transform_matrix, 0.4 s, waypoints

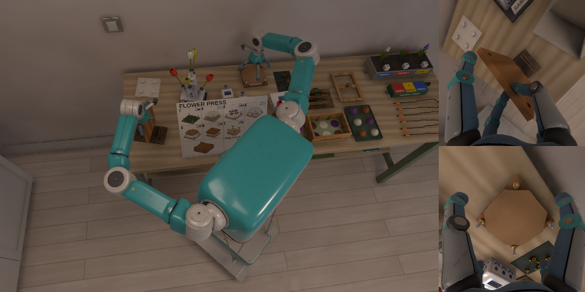R 419 -612 85, -1 1 -100, -64 -77 -1, 126, tips 0 -85 115, 85 0 115, 0 85 115, -85 0 115. L 569 50 200, 20 -31 -93, -84 -55 1, 5, tips 0 9 122, 76 0 122, 0 -10 122, -75 0 122. Base. Camera -118 429 1390, 26 -37 -89, -77 -64 4
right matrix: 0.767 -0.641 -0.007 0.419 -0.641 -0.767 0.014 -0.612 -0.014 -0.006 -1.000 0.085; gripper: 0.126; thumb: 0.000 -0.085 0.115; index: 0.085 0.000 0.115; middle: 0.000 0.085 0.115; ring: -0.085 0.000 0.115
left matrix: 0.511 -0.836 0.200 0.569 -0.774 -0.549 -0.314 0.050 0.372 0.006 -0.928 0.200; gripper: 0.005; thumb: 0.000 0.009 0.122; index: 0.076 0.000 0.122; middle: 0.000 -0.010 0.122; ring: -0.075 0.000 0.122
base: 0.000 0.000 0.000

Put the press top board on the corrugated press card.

right matrix: 0.835 -0.551 -0.012 0.429 -0.540 -0.822 0.182 -0.570 -0.110 -0.145 -0.983 0.194; thumb: 0.000 -0.086 0.115; middle: 0.000 0.086 0.115; ring: -0.086 0.000 0.115
left matrix: 0.804 -0.532 0.267 0.539 -0.417 -0.823 -0.385 0.054 0.424 0.198 -0.884 0.307; gripper: 0.000; thumb: 0.000 -0.019 0.099; middle: 0.000 0.028 0.084
base: 0.000 0.000 -0.001
